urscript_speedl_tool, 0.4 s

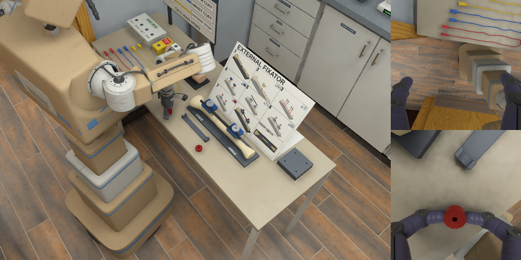R -120 1214 943, 0 100 0, -21 0 -98, 23, tips 0 -21 129, 0 18 129. L -467 889 1248, 0 100 0, 76 0 -65, 126, tips 0 75 146, 0 -74 147. Base. Camera 1215, 0 82 57, 100 0 0

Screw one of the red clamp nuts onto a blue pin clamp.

speedl(in_tool([-0.001, 0.000, -0.012, 0.00, 0.00, 0.00]), a=5) # right
rq_move(239) # right
set_thumb([0.000, 0.000, 0.000]) # right
set_index([0.000, 0.000, 0.000]) # right
speedl(in_tool([0.000, 0.000, 0.000, 0.00, 0.00, 0.00]), a=5) # left
rq_move(0) # left
set_thumb([0.000, 0.000, 0.000]) # left
set_index([0.000, 0.000, 0.000]) # left
set_base([0.000, 0.000, 0.000])
